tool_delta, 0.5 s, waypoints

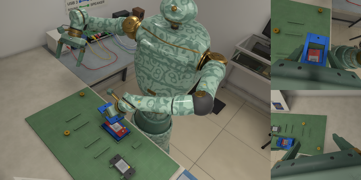R -246 637 859, -21 87 -45, -91 1 42, 110. L -16 819 711, -36 83 43, 76 0 65, 79. Base. Camera 935, 9 68 73, 99 -13 0

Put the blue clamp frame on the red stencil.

R500500500 L500500500500500500490 B497488560
